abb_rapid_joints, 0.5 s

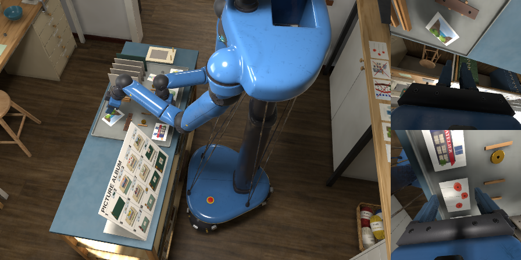R joints -26 -7 109 0 -103 122, 360 -77 50, 0 0 -100, 100 -10 0, 86. L joints -27 21 89 -14 -85 29, 610 8 157, 47 3 -88, -7 100 0, 22. Torso joints 802. Base. Camera 134 967 1510, 3 -54 -84, -100 -7 1
T_ROB_R: MoveAbsJ [-26.3,-6.8,109.2,0.0,-102.5,121.9], vmax, fine, tool0;
T_ROB_R: g_MoveTo 86.1;
T_ROB_L: MoveAbsJ [-26.8,21.1,88.8,-13.9,-85.2,28.9], vmax, fine, tool0;
T_ROB_L: g_MoveTo 22.1;
Set_torso [801.6];
Set_base [0.0,0.0,0.0];

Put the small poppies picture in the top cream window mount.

T_ROB_R: MoveAbsJ [-26.5,-7.0,105.1,0.0,-98.1,122.0], vmax, fine, tool0;
Set_base [0.1,0.1,0.0];
